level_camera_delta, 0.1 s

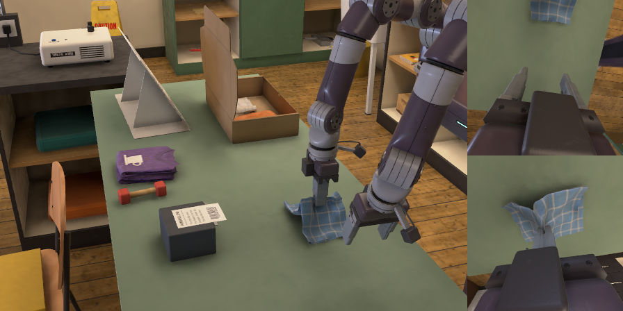R 203 744 1180, 0 100 1, -22 -1 98, 3. L 263 682 950, -10 91 39, 97 1 23, 69. Base. Camera 815, 0 47 89, 100 1 0

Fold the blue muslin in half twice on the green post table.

R499493500500500500503 L500500500 B500500500
